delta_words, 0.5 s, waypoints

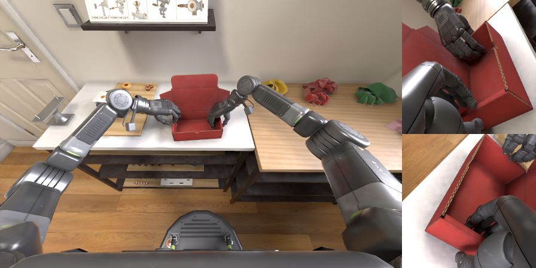R 87 508 431, 6 100 0, -100 6 -4, 27, tips 15 29 124, 21 71 125, 4 71 125, -13 70 121, -28 66 110. L -128 464 415, 20 96 22, -95 24 -21, 19, tips 15 -27 124, 19 -55 121, 4 -67 126, -13 -67 122, -28 -69 109. Base. Camera 536, 0 80 60, 100 0 0

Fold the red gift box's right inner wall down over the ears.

R right 11 down 4 away 1 tipnear 1 tipleft 17 close 5t500506500i500501500m500499500r500501501l501498500 L left 3 down 9 away 1 tipnear 1 open 3t500500500i502492504m500500500r500500500l500500500 B500500500
